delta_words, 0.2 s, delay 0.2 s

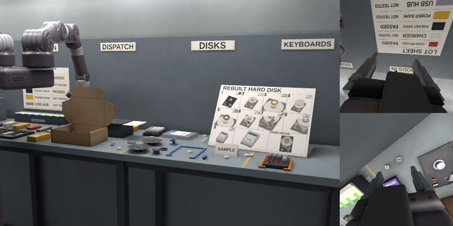R -472 323 2001, 2 99 14, 68 9 -73, 76. L -803 117 2000, 50 7 86, -85 -18 50, 94. Base. Camera 1245, 0 15 99, 100 0 0

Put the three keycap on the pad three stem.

R down 12 away 1 tipnear 4 cw 40 tipleft 5 L right 0 tipaway 0 B500500500
